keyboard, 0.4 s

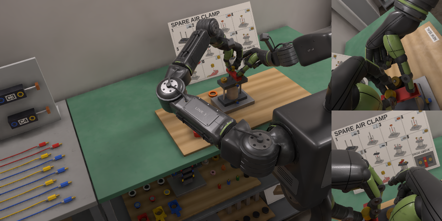R 204 728 1132, -78 61 14, 17 -1 99, 65, tips 15 -8 124, 15 101 125, 6 43 74, -10 40 66, -21 39 60. L 175 715 1113, -1 100 0, -84 -1 -55, 9, tips 15 -35 124, 24 -58 125, 6 -59 125, -10 -43 56, -22 -42 51. Base. Camera 910, -8 63 77, 99 12 0

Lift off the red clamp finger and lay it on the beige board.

R> x1 L> r7 x9 thumb -1 1 0
